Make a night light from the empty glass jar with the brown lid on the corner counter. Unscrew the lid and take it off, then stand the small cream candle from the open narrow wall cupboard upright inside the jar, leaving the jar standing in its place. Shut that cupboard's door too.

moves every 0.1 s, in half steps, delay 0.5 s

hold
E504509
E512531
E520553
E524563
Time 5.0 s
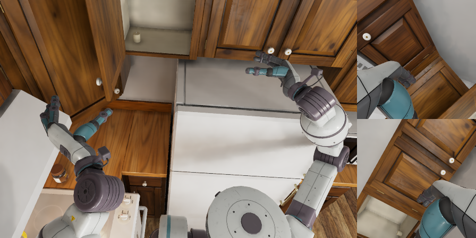C546 R577617438411505545545511589119t521486652i530630654m506630655e681703402 L440617368505503600599515495119t521514652i530370654m506370654e421694237

E519550
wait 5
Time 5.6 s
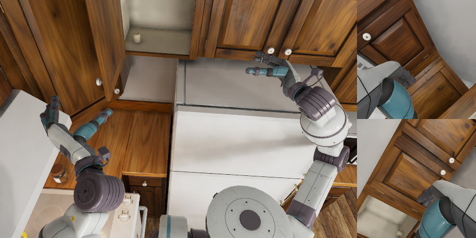C546 R577617438411505545545511589119t521486652i530630654m506630655e681703402 L440617368505503600599515495119t521514652i530370654m506370654e421694237

hold
R490494493501494493500
R482488485503488486500
R467478473506482477500
R456472465507476470500
R443466455507470462500
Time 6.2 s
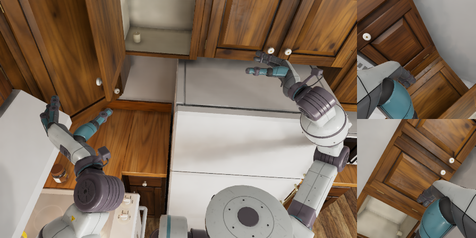C546 R577617438411505545545511589119t521486652i530630654m506630655e681703402 L440617368505503600599515495119t521514652i530370654m506370654e421694237

R435462452504464456500
R428458451503460455500
R423460452500458458500
R418464455497456460500
R415468461493454462500
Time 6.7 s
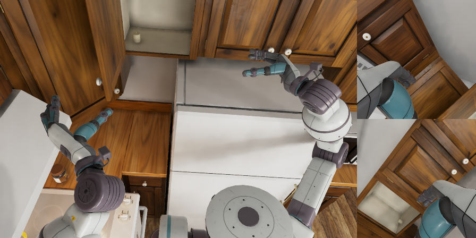C546 R568613431407524529530498595119t521486652i530630654m506630655e674695403 L440617368505503600599515495119t521514652i530370654m506370654e421694237

R412474466490450468500
R408480471489448475500
R407490478487448482500e394464508
R411496482486448486500e415468498
R424502486487454490500e443470489
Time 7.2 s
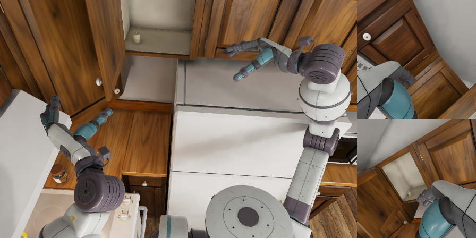C546 R549604418418557494490496599119t521486652i530630654m506630654e652675404 L440617368505503600599515495119t521514652i530370654m506370654e421693237

R436502488489460494500e453472487
R456502490493472499500e469482492
R469502494494482500500e476490496
R487500499497492500500e492498497
R496500501
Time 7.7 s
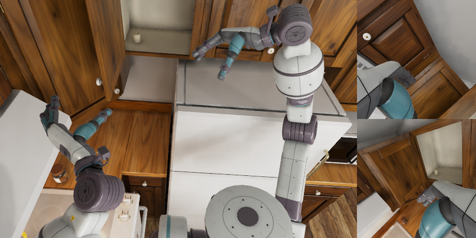C546 R527603410442567454447512584119t521486652i530630654m506630654e627664404 L440617368505503600599515495119t521514652i530370654m506370654e421693237

R501500501501500501500
hold
hold
hold
Li499500500m500508500
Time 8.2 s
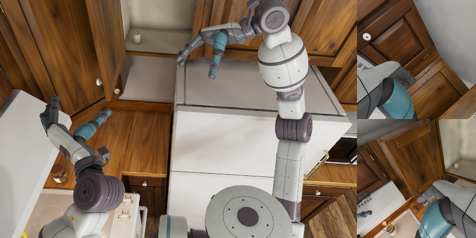C546 R520603408451566443435516574119t521486652i530630654m506630654e621661403 L440617368505503600599515495119t521514652i530370654m506370654e421694237

Li496500500m500539493
Li493500499m501567467
Li493500499m502561446
Li497500500m499533453
Li497498499m501510473
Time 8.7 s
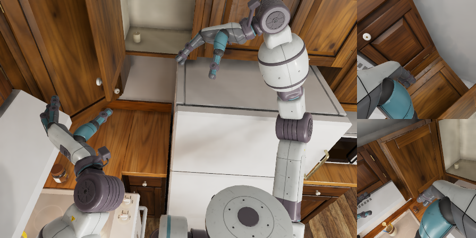C546 R520603408451566443435516574119t521486652i530630654m506630654e622661403 L440617368505503600599515495119t521514652i530370654m506372654e421694237

Li499500500m501502489
Lm501500495
Li499500500
hold
Rt500502501i500499501m500498500 L501504499t500498501i500502501
